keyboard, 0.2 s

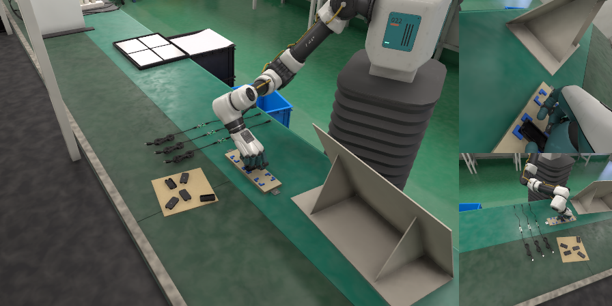R 74 792 946, 3 100 -3, 69 -4 -72, 20, tips 17 22 107, 17 71 108, 6 44 69, -10 40 60, -22 39 55. Base. Camera 810, 0 61 79, 100 1 0

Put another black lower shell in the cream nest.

> a9 r15 s8 e2 j1 x1 thumb 0 1 0 middle 0 -1 3 ring 0 0 1 little 0 0 1
